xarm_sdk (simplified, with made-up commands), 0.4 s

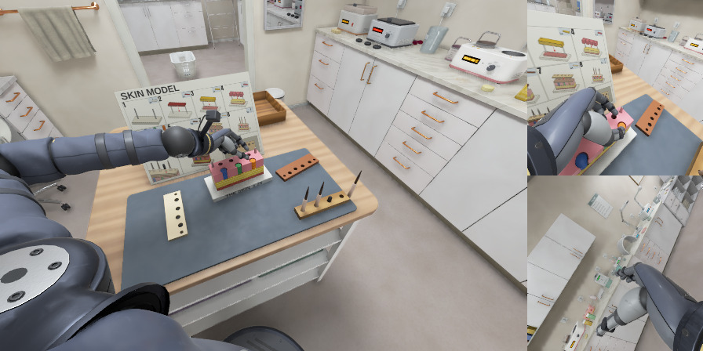R 375 -474 523, 98 -20 0, -20 -97 -11, 96, tips 15 -12 123, 21 106 124, 4 106 125, -13 107 122, -28 104 102. L 549 293 141, 34 -62 -70, -88 -48 0, 14, tips 15 -27 124, 15 -67 125, 7 -44 64, -10 -42 57, -22 -41 52. Base. Head 25 47. Camera 123 34 558, 62 29 -73, 42 -91 0
right.set_servo_cartesian([374.7, -474.2, 523.2, -88.9, -83.5, -102.5])
right.set_gripper_position(850)
right.move_thumb(14.9, -12.0, 123.1)
right.move_index(21.1, 105.7, 124.2)
right.move_middle(3.9, 106.3, 125.3)
right.move_ring(-12.5, 106.7, 121.6)
right.move_little(-28.1, 104.4, 102.2)
left.set_servo_cartesian([549.5, 293.0, 141.5, -179.8, -45.5, -61.5])
left.set_gripper_position(126)
left.move_thumb(15.0, -26.5, 124.4)
left.move_index(15.2, -67.5, 125.4)
left.move_middle(6.8, -43.9, 64.3)
left.move_ring(-10.2, -42.1, 57.3)
left.move_little(-22.1, -41.1, 51.9)
base.move(0.0, 0.0, 0.0)
head.move(24.7, 46.6)

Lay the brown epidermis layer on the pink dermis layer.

right.set_servo_cartesian([374.8, -474.2, 523.1, -89.1, -83.5, -102.3])
left.set_servo_cartesian([547.4, 297.1, 147.8, -179.9, -45.5, -61.5])
left.set_gripper_position(131)
left.move_thumb(15.1, -26.0, 124.4)
left.move_index(14.6, -67.8, 125.0)
left.move_middle(6.1, -43.0, 73.3)
left.move_ring(-10.2, -41.0, 63.9)
left.move_little(-21.1, -39.4, 58.4)
head.move(24.5, 46.6)
